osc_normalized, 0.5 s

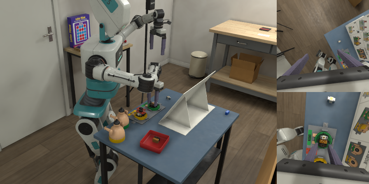R 369 -15 54, 0 0 -100, 87 -49 0, 43. L 360 289 317, 0 0 -100, 64 -77 0, 128. Base. Camera 485 -1594 979, -12 87 -47, 99 14 2

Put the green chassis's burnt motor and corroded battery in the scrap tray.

[0.013, 0.023, -0.047, 0.000, 0.000, 0.000, 0.62, 0.000, 0.000, 0.000, 0.000, 0.000, 0.000, -1.00, 0.000, 0.000, 0.000]
